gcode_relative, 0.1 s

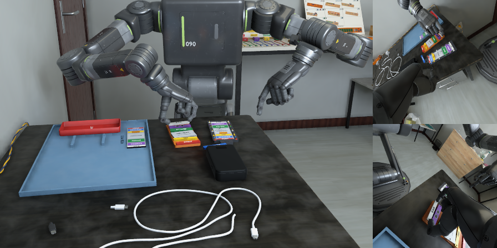R 431 -63 768, 0 0 -100, -41 91 0, 34, tips 16 16 113, 16 84 114, 7 46 63, -10 43 56, -22 42 51. L 464 231 822, -3 11 -99, -29 95 11, 0, tips 33 -77 94, 28 -109 121, 6 -41 64, -10 -37 59, -22 -37 55. Base. Camera 1502 31 1161, -94 -6 -35, -6 100 -1

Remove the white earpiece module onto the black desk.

T1 G91 G1 X0.0 Y0.0 Z0.0 A0.0 B0.0 C0.0 S35.0
T1 M100 (index) 0.4 0.9 1.1
